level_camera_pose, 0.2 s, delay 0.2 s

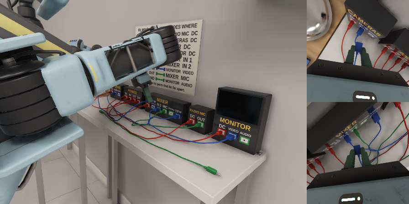R -9 206 843, 36 93 11, 32 -1 -95, 19. L -275 206 1147, 16 92 34, 90 0 -43, 19. Base. Camera 309, 1 25 97, 100 -5 0
R498551461536593511532499405019 L431551537516592534590500457019 B500500500

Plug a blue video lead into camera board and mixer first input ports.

R492556470531593521559499419000 L434557536526592528573501431000
